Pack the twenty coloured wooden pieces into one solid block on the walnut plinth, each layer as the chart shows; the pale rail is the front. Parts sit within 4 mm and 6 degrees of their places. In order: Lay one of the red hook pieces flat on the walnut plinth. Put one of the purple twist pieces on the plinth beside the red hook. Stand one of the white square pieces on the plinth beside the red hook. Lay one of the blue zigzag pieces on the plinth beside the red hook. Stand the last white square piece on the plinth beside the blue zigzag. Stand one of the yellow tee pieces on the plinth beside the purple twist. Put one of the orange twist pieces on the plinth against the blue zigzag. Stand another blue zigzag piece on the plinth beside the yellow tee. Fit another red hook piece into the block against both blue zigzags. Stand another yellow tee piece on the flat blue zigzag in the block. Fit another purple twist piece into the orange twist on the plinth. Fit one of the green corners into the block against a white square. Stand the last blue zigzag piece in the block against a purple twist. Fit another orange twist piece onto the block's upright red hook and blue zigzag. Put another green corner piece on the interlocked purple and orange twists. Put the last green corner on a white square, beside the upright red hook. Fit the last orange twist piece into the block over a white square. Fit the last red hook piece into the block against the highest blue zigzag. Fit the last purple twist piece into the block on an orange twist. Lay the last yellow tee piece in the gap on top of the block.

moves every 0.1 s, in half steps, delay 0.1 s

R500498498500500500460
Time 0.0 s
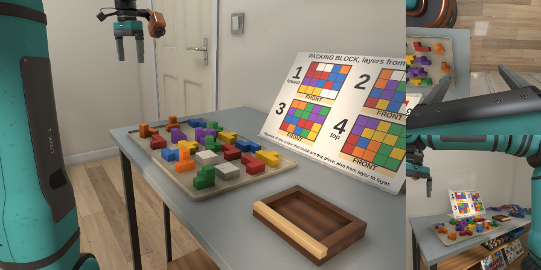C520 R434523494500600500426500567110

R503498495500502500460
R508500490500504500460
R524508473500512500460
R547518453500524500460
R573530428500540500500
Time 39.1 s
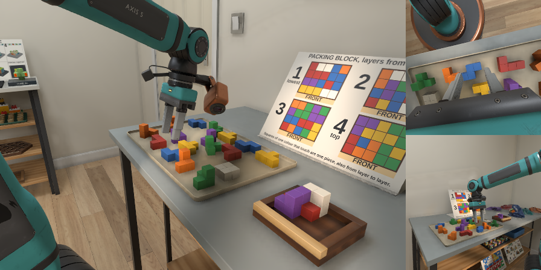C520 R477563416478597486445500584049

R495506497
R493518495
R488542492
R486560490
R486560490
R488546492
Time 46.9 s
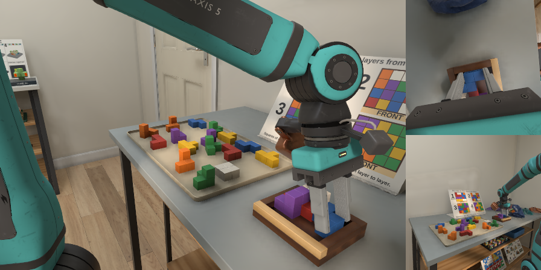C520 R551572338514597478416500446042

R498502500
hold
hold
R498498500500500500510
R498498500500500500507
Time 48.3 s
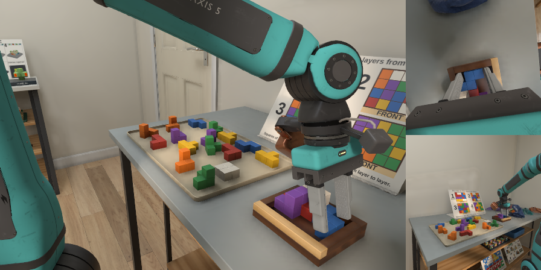C520 R551570339514597478416500446049

R478418526509500506500
R464444547523500514500
R444480573539500526500
R420514601555500537500
R404530623569502545500
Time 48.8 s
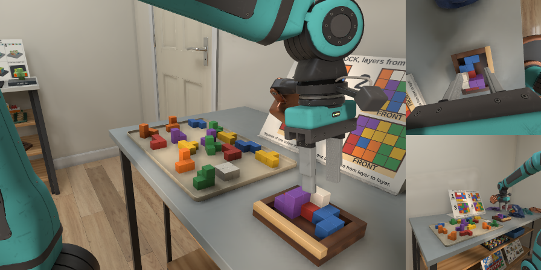C520 R546557346507599488416500446049

R394536636575502548500
R392534639578502549500
R403528627573502544500
R419522606562502538500
R444514573543502527500
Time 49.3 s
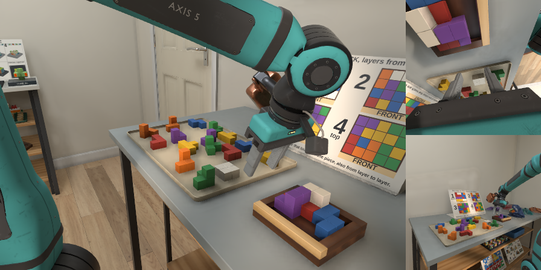C520 R526564373476590537415500447049

R465508545527500518500
hold
R491500508
hold
hold
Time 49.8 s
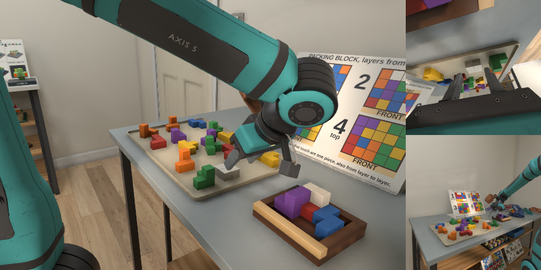C520 R518566383466577554415500447049

hold
R495506505
R492516512
R482536525
R476548535
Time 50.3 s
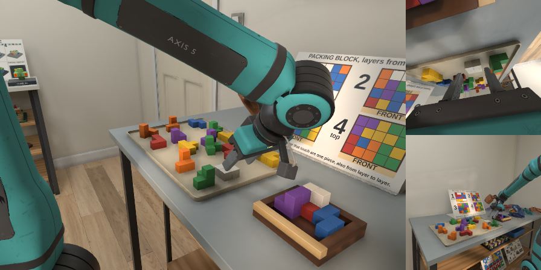C520 R517568384466577554415500447049

R475548533
R482534525
R490518512
R495506505
hold
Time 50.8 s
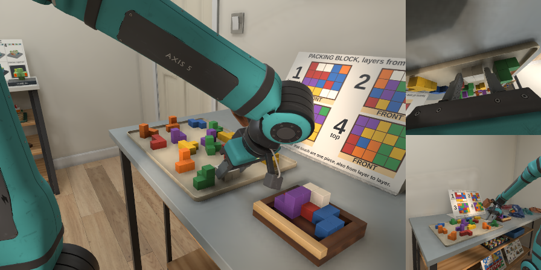C520 R514576390466577554415500447049

hold
R498498500500500500460
R498498500500500500460
R498498500500500500460
R498498498500500500490
R498498498500500500490
R498498498500500500490
hold
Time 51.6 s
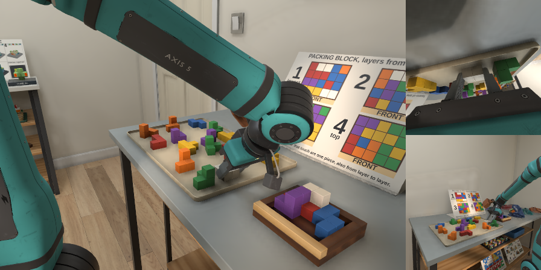C520 R514576390466577554415500447042

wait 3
R500488500
R500474498
R501444494496502503500
R504418487491506508500
R511410472477512518500
R521420456463518531500
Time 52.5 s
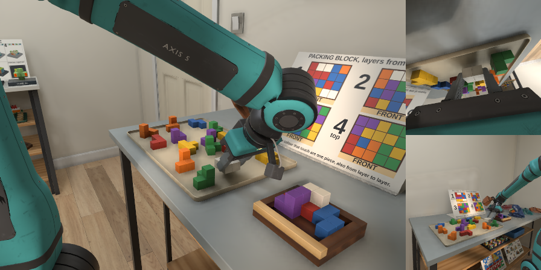C520 R514569389465577553415497448042

R530446440446526540500
R538464428435532544500
R541478422426538539500
R540482418421540536500
R540482418418540531500
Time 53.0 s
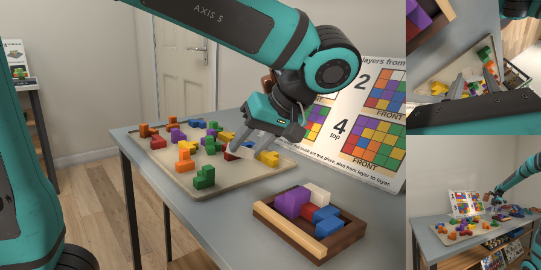C520 R520557377453582532412460473042

R542482417417540527500
R543480419416540519500
R543480419415540515500
R543478419414540509500
R545478419414540505500
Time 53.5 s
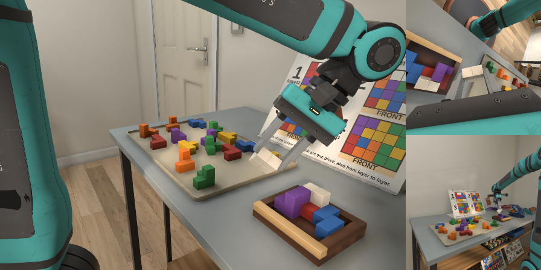C520 R529554360442581499422444529042

R545478419413540499500
R543482421414538495500
R540498428419534492500
R534518437429528490500
R525544455448518493500
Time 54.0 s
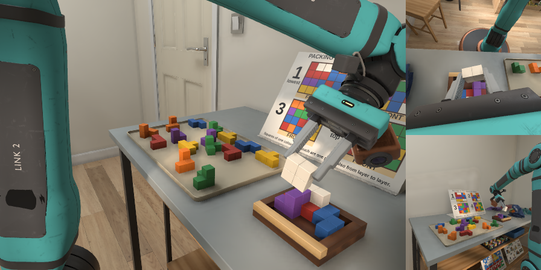C520 R539550343436571470439477576042

R515562471466510494500
R505558485483504497500
R501542494
R498520498
hold
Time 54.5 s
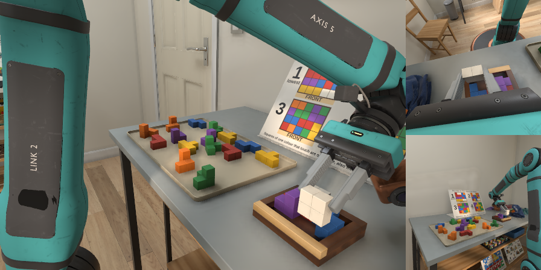C520 R543560337435564458446500584042

hold
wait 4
R496500501
R496504501
R494508501
R494512501
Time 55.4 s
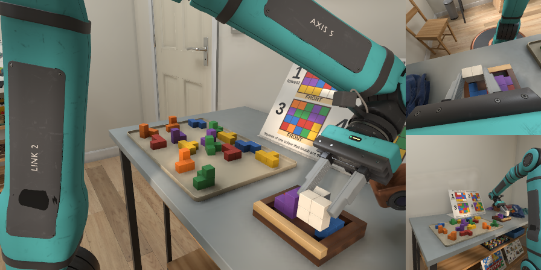C520 R542562337436564458446500584042

R496512499
R498512500
R500508500
R500506502
R498506500
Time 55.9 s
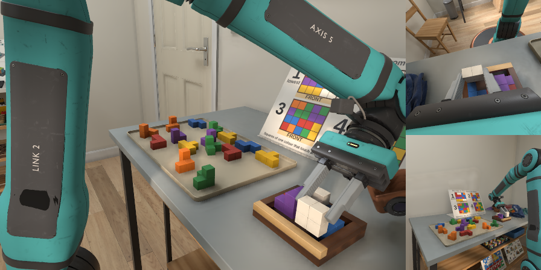C520 R542565337436564458446500584042

R498508500
R498512500
R498512498
R497512496
R497510496
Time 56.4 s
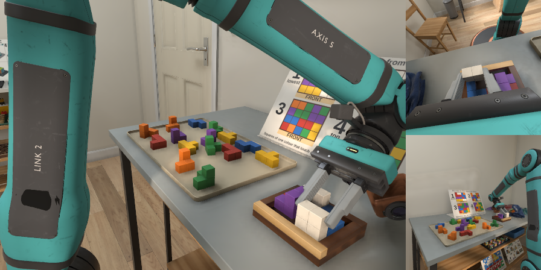C520 R542567337436564458446500584042

R497510496
hold
R498504498
hold
hold
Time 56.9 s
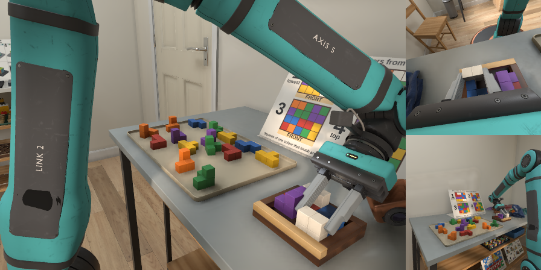C520 R542569337436564459446500584042

hold
R498498498500500500510
R498498498500500500507
hold
hold
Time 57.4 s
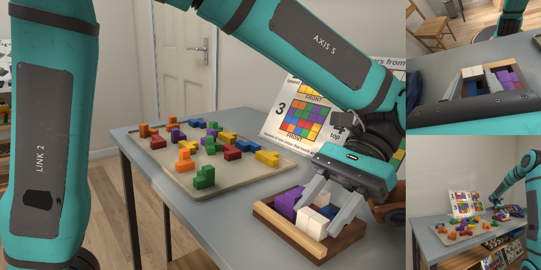C520 R542569337435564459446500584049

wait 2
R503492504
R507484507
R508468509
R504452511500500498500
R488442524503500493500
R471442546506500489500
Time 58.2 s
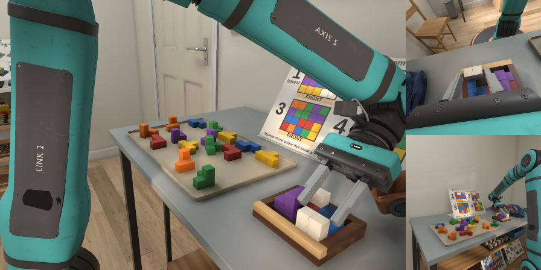C520 R544564338436564458446500584049

R447464580513500481500
R426486609518500475500
R411506631521500470500
R403512643522500466500
R402514647524500465500
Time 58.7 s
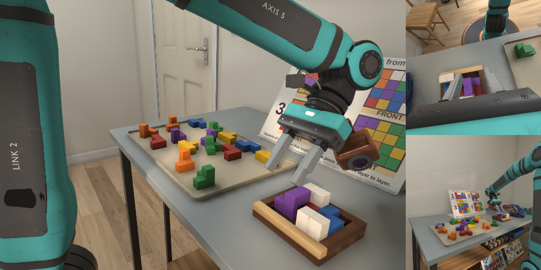C520 R532559358447577465445500584049

R400514650526500465500
R400514650526500465500
R401514652526500465500
R403514651526500465500
R403512651526500465500
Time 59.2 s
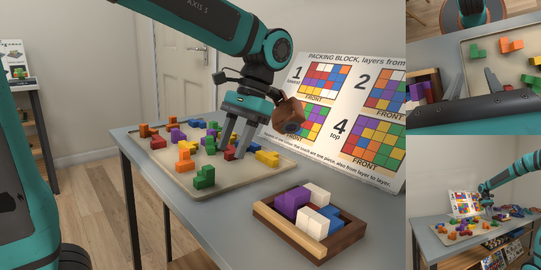C520 R512562389470593478444501583049

R404512647526500465500
R408510644527500467500
R417508628525500471500
R428508612522500476500
R449504580517500483500
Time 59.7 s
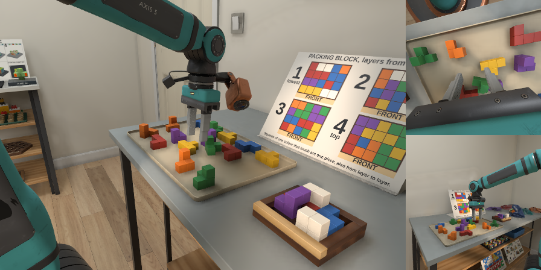C520 R493565419494600494443501582049

R466502551510500490500
hold
R493500507
hold
R500500500502500500500
hold
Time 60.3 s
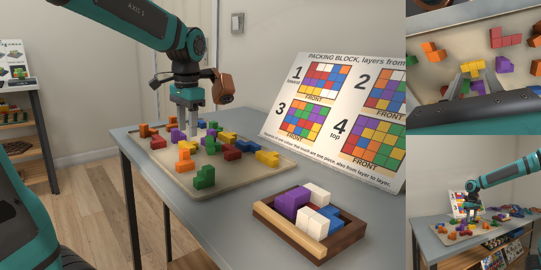C520 R488566427500600500443500582049

hold
R498498498
hold
hold
R500498498
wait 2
R500498498500500500523
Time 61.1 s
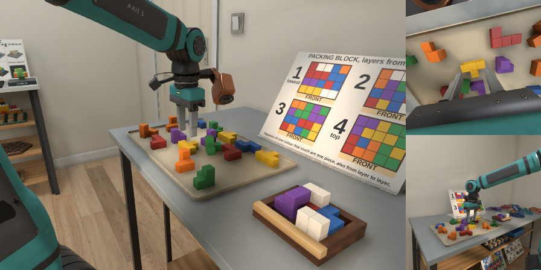C520 R488566428500600500443500582049

R500502498
R498516498
R498532498
R498552498
R500560498
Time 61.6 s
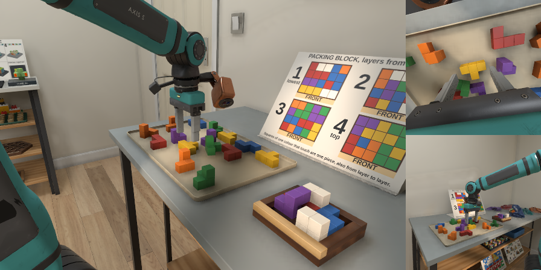C520 R488569427500600500443500582072

R500554498
R500536498
hold
hold
hold
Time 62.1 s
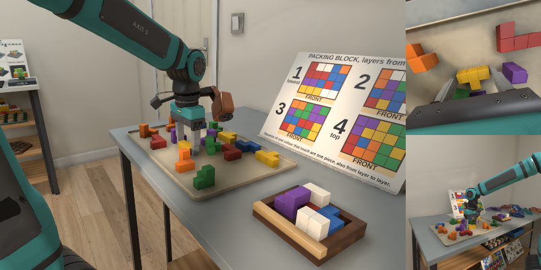C520 R488578427500600500443500582072

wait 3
R500498500
hold
hold
R500498498500500500460
R500498498500500500460
R500498498500500500460
R500498500500500500490
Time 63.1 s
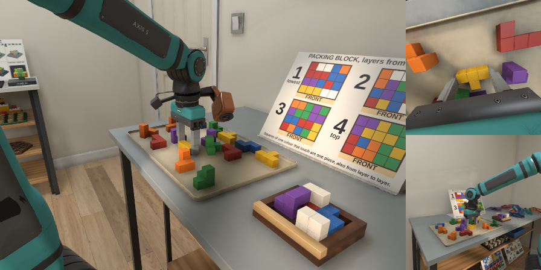C520 R488578427500600500443500582064

R498498500500500500490
R498498498500500500490
R498498498
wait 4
R500490498
R500482498500496500500
R497480496500486500500
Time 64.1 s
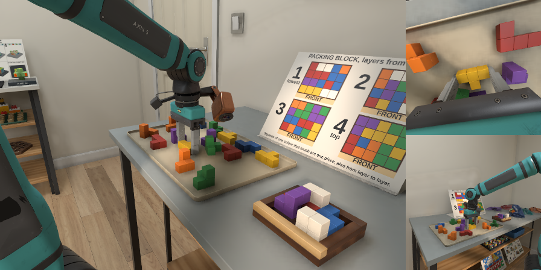C520 R488578427500600500443500582064

R495484493500470500500
R492492489500450500500
R492494487500432500500
R489496486500418500500
R489496484500412500500
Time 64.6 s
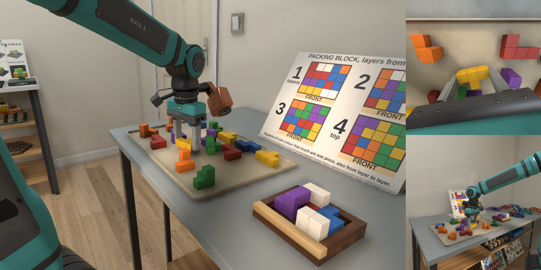C520 R487575426500600500425500566064

R489498482502408500500
R489498482502408500500
R489496484502408500500
R489496484500412500500
R489496486500420500500
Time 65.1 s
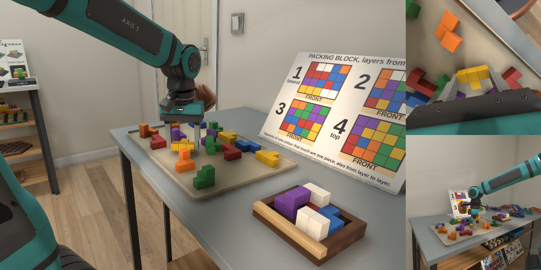C520 R485575423500600500400500505064

R492498487500432502500
R494498491500454502500
R497498492500472500500
R497498496
hold
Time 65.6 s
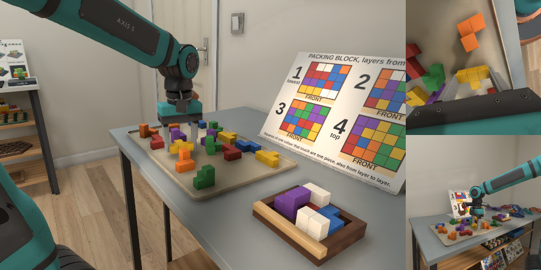C520 R483575421500600500408500461064

hold
hold
R500500498
R500504498500498500500
R500510498
R498512500
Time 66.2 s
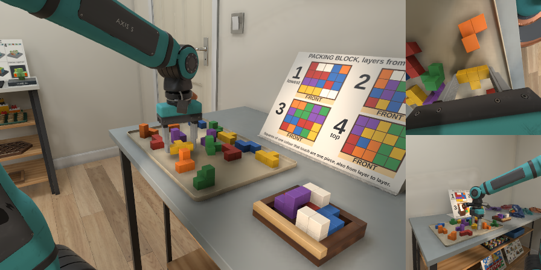C520 R483575421500600500409500459064

R498512500
R498510498
hold
hold
hold
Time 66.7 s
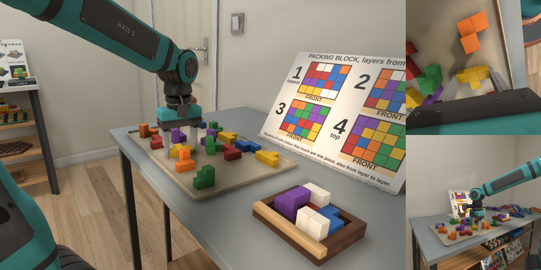C520 R483578421500600500409500458064

R500498500500500500510
R500498500500500500507
hold
hold
hold
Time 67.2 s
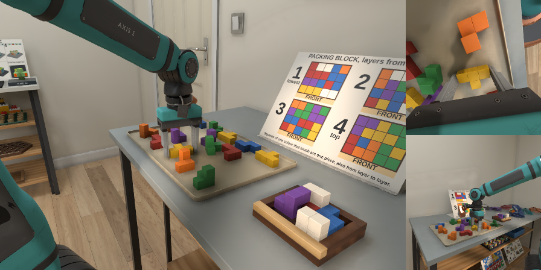C520 R483578421500600500409500458071

hold
R500490498
R500480498
R498464498500502500500
R498454498498506500500
R498456500496516499500
R496466503492530499500
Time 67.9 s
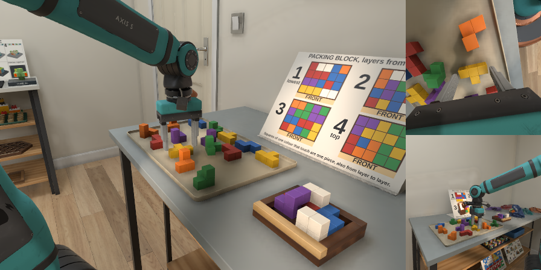C520 R483572421500600500408500460071

R495476507487550498500
R493482507483568495500
R493484507480580491500
R494484509479586487500
R494484509479586485500
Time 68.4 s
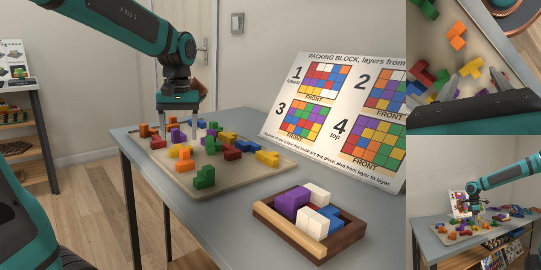C520 R482568422501599489400501501071

R492484510480586481500
R492484510480586477500
R492484510481586473500
R494484509483584471500
R494484509484582466500
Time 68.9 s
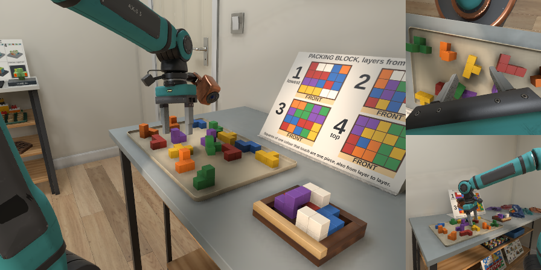C520 R481565424504596474421519559071

R494484509484582464500
R494482509485580460500
R494482511486580458500
R494482509488578453500
R494484509489576451500
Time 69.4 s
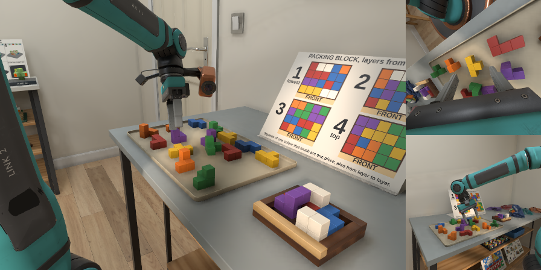C520 R480562427510591459475542587071

R496484511491574449500
R496482511495574446500
R495482509496572444500
R494482509498570441500
R494482511500568441500
